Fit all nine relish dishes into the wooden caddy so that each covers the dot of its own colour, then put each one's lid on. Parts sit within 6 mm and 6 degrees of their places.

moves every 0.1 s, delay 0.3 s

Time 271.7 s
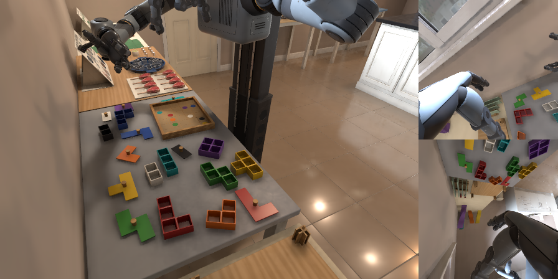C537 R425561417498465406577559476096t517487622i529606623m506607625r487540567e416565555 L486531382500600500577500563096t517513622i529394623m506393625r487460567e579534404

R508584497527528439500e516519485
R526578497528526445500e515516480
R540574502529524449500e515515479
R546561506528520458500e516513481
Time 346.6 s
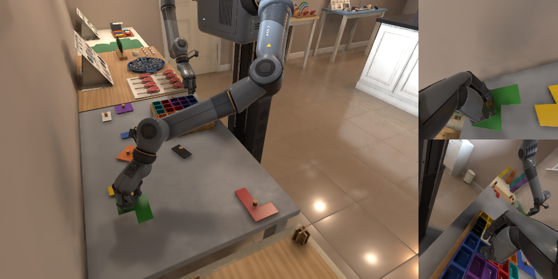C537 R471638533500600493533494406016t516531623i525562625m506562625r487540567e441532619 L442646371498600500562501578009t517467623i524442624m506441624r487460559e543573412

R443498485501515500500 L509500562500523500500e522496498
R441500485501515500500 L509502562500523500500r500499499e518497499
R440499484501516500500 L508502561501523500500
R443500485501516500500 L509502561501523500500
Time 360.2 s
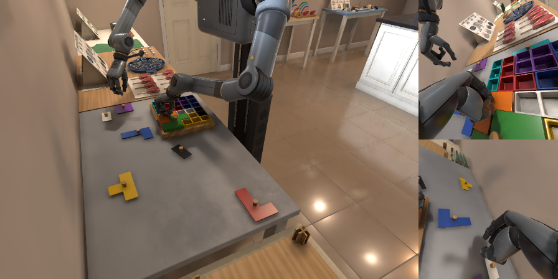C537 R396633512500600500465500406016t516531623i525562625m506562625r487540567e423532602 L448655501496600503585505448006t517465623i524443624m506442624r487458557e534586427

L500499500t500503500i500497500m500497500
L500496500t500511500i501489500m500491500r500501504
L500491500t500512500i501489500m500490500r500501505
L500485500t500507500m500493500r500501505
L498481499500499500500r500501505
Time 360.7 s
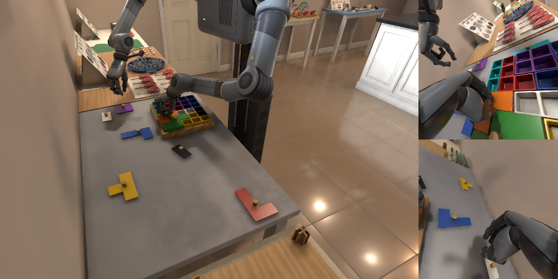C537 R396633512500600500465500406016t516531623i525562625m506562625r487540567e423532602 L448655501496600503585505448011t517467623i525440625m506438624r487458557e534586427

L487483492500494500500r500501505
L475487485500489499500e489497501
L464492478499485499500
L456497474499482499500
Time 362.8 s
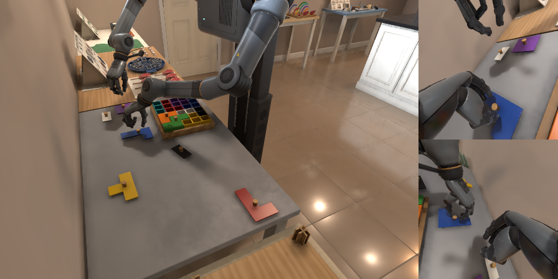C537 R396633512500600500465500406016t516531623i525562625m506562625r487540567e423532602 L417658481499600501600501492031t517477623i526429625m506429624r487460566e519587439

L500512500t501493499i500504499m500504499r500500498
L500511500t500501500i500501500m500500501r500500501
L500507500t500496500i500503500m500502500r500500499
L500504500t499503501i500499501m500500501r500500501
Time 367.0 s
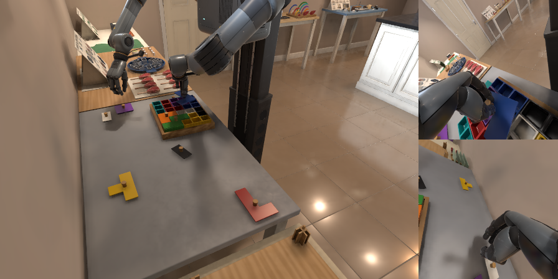C537 R396633512500600500465500406016t516531623i525562625m506562625r487540567e423532602 L469644531500600503504503400005t517465623i524444624m506443624r487458557e500563429

L502503502500501499500
hold
hold
hold
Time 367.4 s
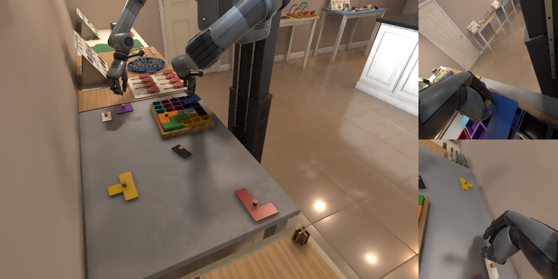C537 R396633512500600500465500406016t516531623i525562625m506562625r487540567e423532602 L475647537501600504486504401005t517465623i524444624m506443624r487458557e495562435

hold
hold
L500500499501503501500
L501501500501505502500
L501501500501506502500
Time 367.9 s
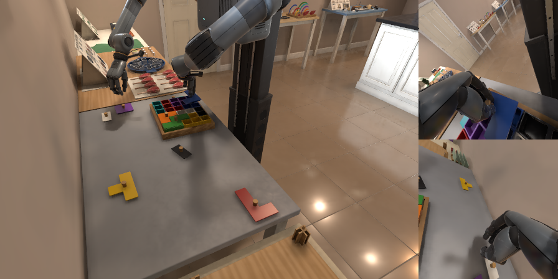C537 R396633512500600500465500406016t516531623i525562625m506562625r487540567e423532602 L476647537501600504486504401005t517465623i524444624m506443624r487458557e494562435

L501502500501506501500
L500505500
L500509500500501500500
L500510500
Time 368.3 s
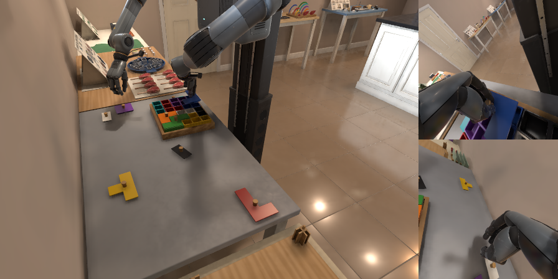C537 R396633512500600500465500406016t516531623i525562625m506562625r487540567e423532602 L476648537499600506478505403005t517465623i524444624m506443624r487458557e493560436

L500509500e499502504
L501508500e499501503
L500507500
L500506500
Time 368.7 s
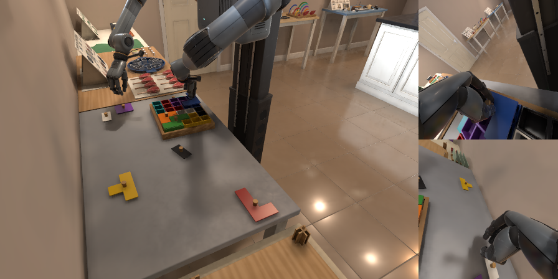C537 R396633512500600500465500406016t516531623i525562625m506562625r487540567e423532602 L476652538499600506477505403005t517465623i524444624m506443624r487458557e493562438

L501505500
hold
hold
hold
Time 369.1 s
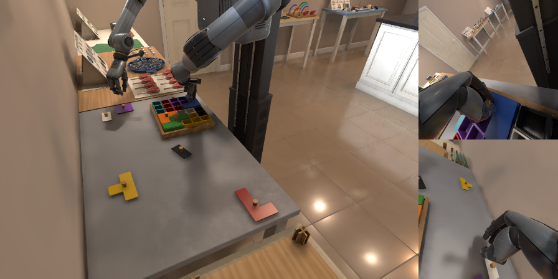C537 R396633512500600500465500406016t516531623i525562625m506562625r487540567e423532602 L476654538499600506477505403005t517465623i524444624m506443624r487458557e493563439

Lt500493498i500503499m500504498
Lt500499500i500501500m500501500
Lt500501500i500499500m500499500
Lt500502500i500499500m500498500
Lt500502500i500498500m500498500
L500499500t500503500i500497500m500497500
L500495500t500509500i501489500m500490500r500501504
L500491500t500510500i501488500m500488499r500501505
L500486500t500506500i501491500m500492500r500501505
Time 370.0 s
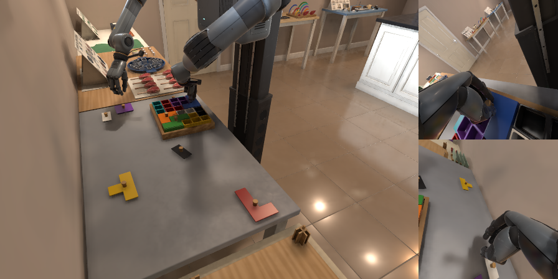C537 R396633512500600500465500406016t516531623i525562625m506562625r487540567e423532602 L476655538499600506477505403011t517468623i525441625m506440625r487458557e493563439

L499482497500499500500m500497500r500501505
L493482481500491500500r500501505
L486486464499483500500
L481493449500477500500
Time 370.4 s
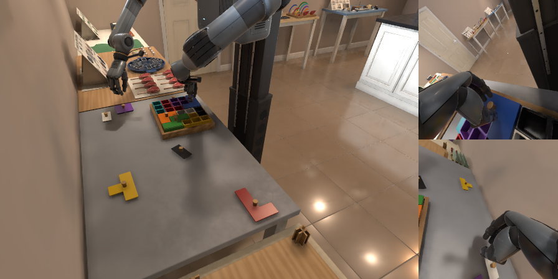C537 R396633512500600500465500406016t516531623i525562625m506562625r487540567e423532602 L476650538499600506477505403031t517477623i526430625m506429625r487459562e493560436

L478497441500473500500
L477499439500471499500
L477500439499470499500
L477501440499471500500
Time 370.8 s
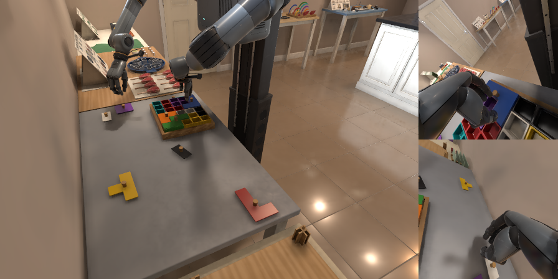C537 R396633512500600500465500406016t516531623i525562625m506562625r487540567e423532602 L469645521498600505504505400031t517477623i526429625m506429625r487460566e506559420

L477501440499471500500
L476500439500471500500
L476500438500471500500
L476500439499471500500
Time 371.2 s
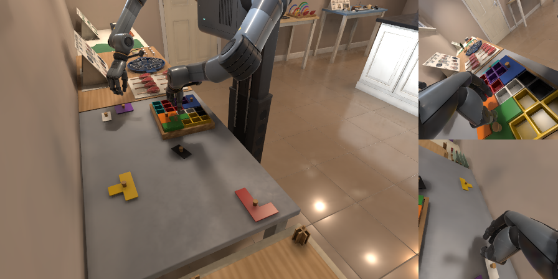C537 R396633512500600500465500406016t516531623i525562625m506562625r487540567e423532602 L460645498498600503542504409031t517477623i526429625m506429625r487460567e521560411

L476500439499471500500
L476500439499471500500
L476500440500471500500
L476500439500471500500
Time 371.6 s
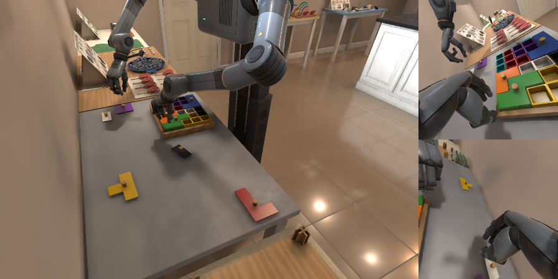C537 R396633512500600500465500406016t516531623i525562625m506562625r487540567e423532602 L450644471497600502576503435031t517477623i526429625m506429625r487460567e537563407

L476500439499471500500
L475500440499470500500
L475500441500470500500e490510508
L475502440500471500500
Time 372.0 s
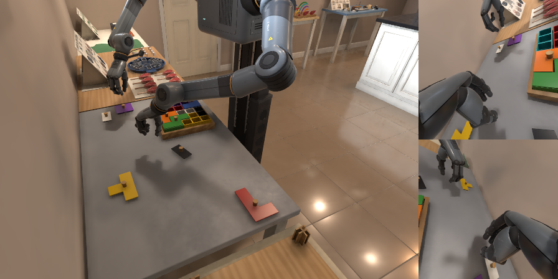C537 R396633512500600500465500406016t516531623i525562625m506562625r487540567e423532602 L439644444498600501596502473031t517477623i526429625m506429625r487460567e543567408

L476506442500472500500
L479516451500476500500
L484524463499482500500
L490526478499489500500
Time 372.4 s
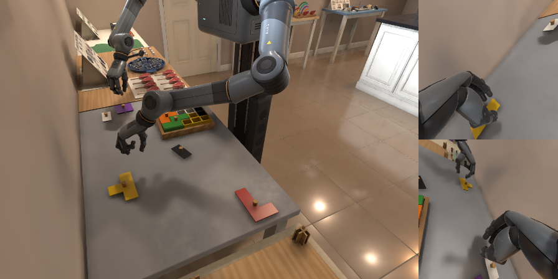C537 R396633512500600500465500406016t516531623i525562625m506562625r487540567e423532602 L429645418499600501599501517031t517477623i526429625m506429625r487460567e540571412

L495522491500495500500
L498513498
L499505500
L499502501
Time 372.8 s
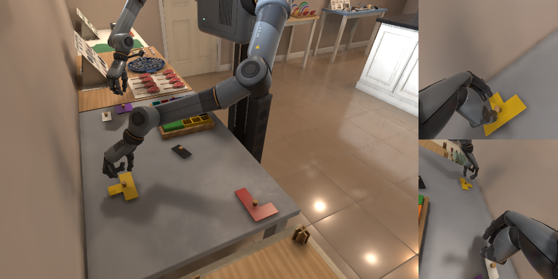C537 R396633512500600500465500406016t516531623i525562625m506562625r487540567e423532602 L423654401499600501590500544031t517477623i526429625m506429625r487460567e530576418

hold
hold
hold
hold
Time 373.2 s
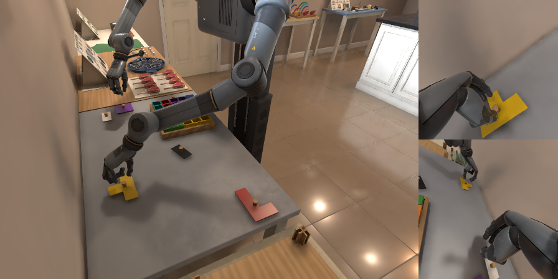C537 R396633512500600500465500406016t516531623i525562625m506562625r487540567e423532602 L422658400499600501589500545031t517477623i526429625m506429625r487460567e528577420

R500499499
R501498493497501499500
R502495483493503498500
R503491472488505497500
R502486461483507497500
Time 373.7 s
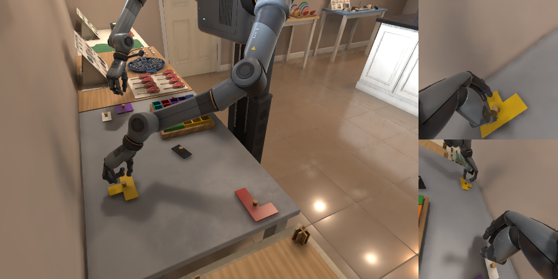C537 R396633511501600498465498406016t516531623i525562625m506562625r487540567e423533602 L422658400499600501589500545031t517477623i526429625m506429625r487460567e528577420

R500482455479510495500
R496477451476514494500
R490473452474519493500e498525490
R482470455474523492500e500529489
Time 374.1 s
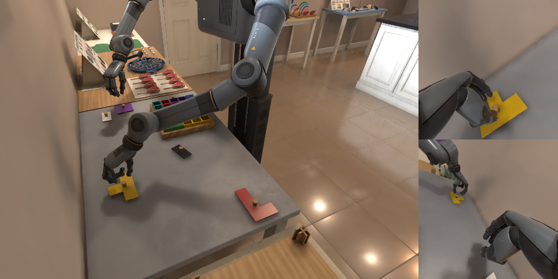C537 R397628497504598479457483411016t516531623i525562625m506562625r487540567e423537601 L422658400499600501589500545031t517477623i526429625m506429625r487460567e528577420

R474474463475528490500e505536489
R466482475477534488500e508540488
R460492488480539486500e511542486
R459501499485540486500e514544482
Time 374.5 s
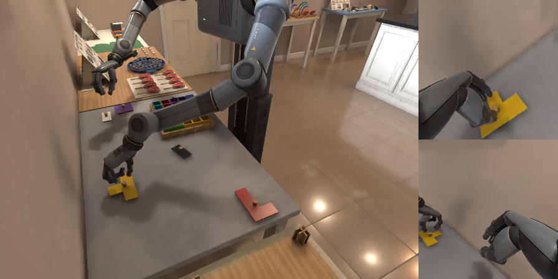C537 R389615474502580440426461445016t516531623i525562625m506562625r487540567e423552596 L422658400499600501589500545031t517477623i526429625m506429625r487460567e528577420

R461505506491539490500e515543478
R465505510497537494500e515540473
R471500512502535497500e514536468
R478498515506533498500e514532465
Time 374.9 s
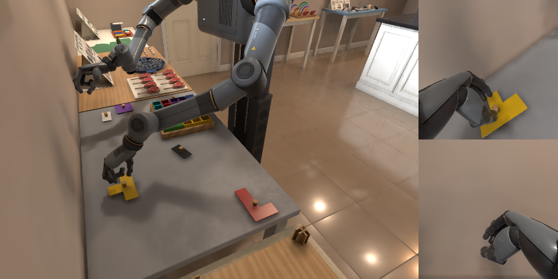C537 R374613471482567428405470496016t516531623i525563625m506562625r487540567e427566591 L422657400499600501589500545031t517477623i526429625m506429625r487460567e528577420

R486500519509531496500e514529464
R491507525511530492500e515525464
R492516534513529486500e514520465
R492528546515528479500e513516468
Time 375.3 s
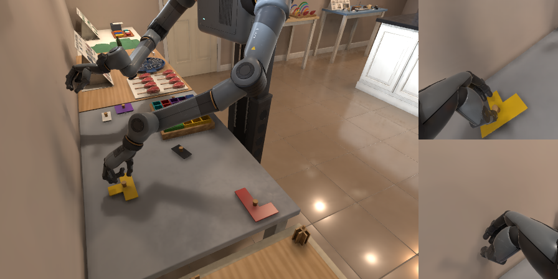C537 R361613478454571447413474541016t516531623i525563625m506562625r487540567e433581579 L422658400499600501589500545031t517477623i526429625m506429625r487460567e528577420

R494538553514526474500e511512473
R499541552512521472500e508508479
R505538544509515474500e506504484
R510531534506511477500e504503488
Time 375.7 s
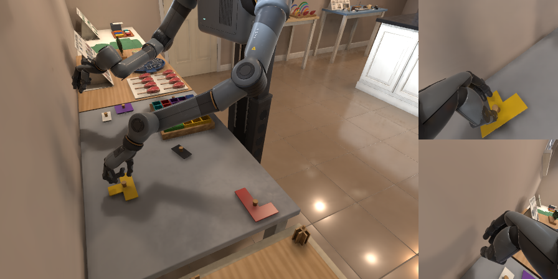C537 R358625498463592486433484573016t517531623i525563625m506562625r487540567e440591563 L422658400499600501589500545031t517477623i526429625m506429625r487460567e528578420

R511523524504508482500e503502491
R508514515502505489500
R504506507501503494500
R501502503
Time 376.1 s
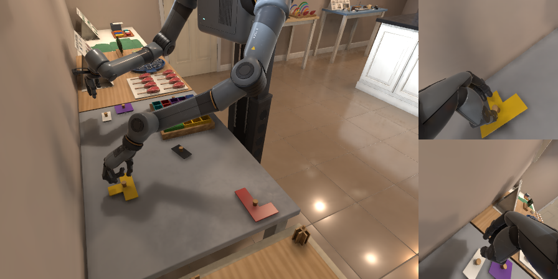C537 R362638513492600498443497582016t516531623i525562625m506562625r487540567e442592559 L422658400499600501589500545031t517477623i526429625m506429625r487460567e528577420

hold
hold
R501507500t500498500i500503500m500503500
R502517500t500495500i501506500m500506500
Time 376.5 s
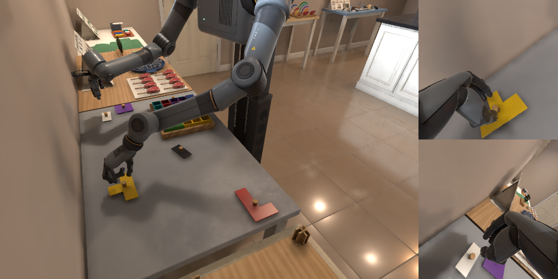C537 R364641516501600500446500584016t517531623i525562625m506562625r487540567e442592557 L422658400499600501589500545031t517477623i526429625m506429625r487460567e528577420

R503529501m500505500
R503536501i500503500
R502532501500500499500
R501523501
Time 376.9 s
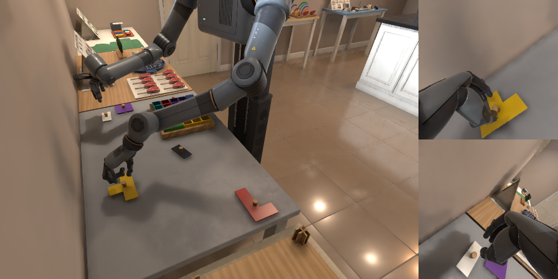C537 R364648516500600500446500584024t516527623i525567625m506567625r487540567e444593556 L422658400499600501589500545031t517477623i526429625m506429625r487460567e528577420

R501513500
hold
R501501500
hold
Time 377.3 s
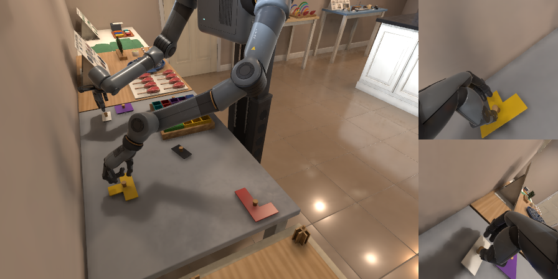C537 R365659517501600501446500584026t516526623i525568625m506568625r487540567e444593554 L422658400499600501589500545031t517477623i526429625m506429625r487460567e528578420

hold
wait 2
R502504500
R504507500501501500500
R504510500
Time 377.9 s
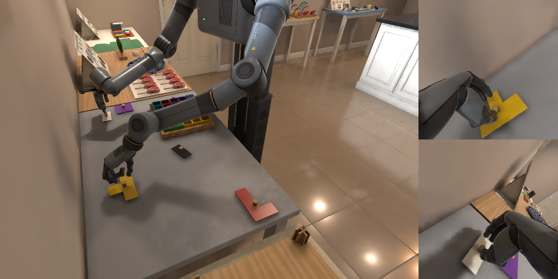C537 R365659516501600500446500584026t516526623i525568625m506568625r487540567e445594554 L422658400499600501589500545031t517477623i526429625m506429625r487460567e528578420

R502511500
R501512501
R500510500
R500507500
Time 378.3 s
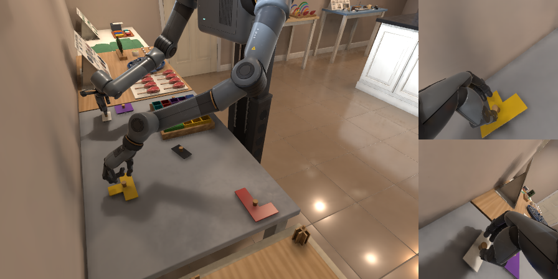C537 R366663516501600501447500585026t516526623i525568625m506568625r487540567e445594553 L422658400499600501589500545031t517477623i526429625m506429625r487460567e528577420

R500504500
hold
hold
hold
